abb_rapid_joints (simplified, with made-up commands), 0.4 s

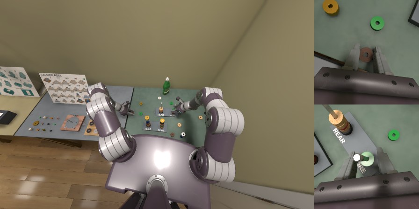R joints -2 51 51 62 89 32 28, 487 -53 77, 20 54 -82, 94 -34 1, 47. L joints 41 76 21 72 57 40 16, 408 327 20, 20 -53 -82, -94 -35 0, 32. Torso joints 874. Base. Camera 10 14 915, 51 10 -86, 18 -98 0
T_ROB_R: MoveAbsJ [-2.3,51.0,50.7,62.1,88.6,32.1,28.0], v10, fine, tool0;
T_ROB_R: g_MoveTo 46.9;
T_ROB_L: MoveAbsJ [40.5,75.8,21.1,71.8,57.2,39.9,16.2], v10, fine, tool0;
T_ROB_L: g_MoveTo 32.4;
Set_torso [874.2];
Set_base [0.0,0.0,0.0];

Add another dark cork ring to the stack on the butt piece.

T_ROB_R: MoveAbsJ [1.2,47.1,52.0,65.6,86.0,33.1,26.3], v80, fine, tool0;
T_ROB_R: g_MoveTo 49.9;
T_ROB_L: MoveAbsJ [38.9,69.4,23.0,77.0,59.3,39.2,15.5], v80, fine, tool0;
T_ROB_L: g_MoveTo 27.4;
